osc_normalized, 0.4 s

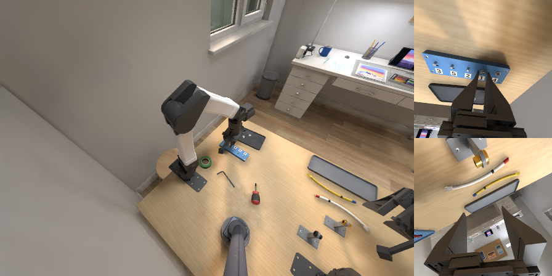R 319 -328 123, 61 19 -77, 6 95 29, 75. L 310 230 25, 21 0 -98, 0 100 0, 17. Camera -101 48 639, 48 39 -78, 63 -78 0

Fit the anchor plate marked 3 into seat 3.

[0.000, 0.000, 0.000, 0.000, 0.000, 0.000, -1.00, 0.028, -0.003, 0.050, 0.001, -0.016, 0.057, 0.55]
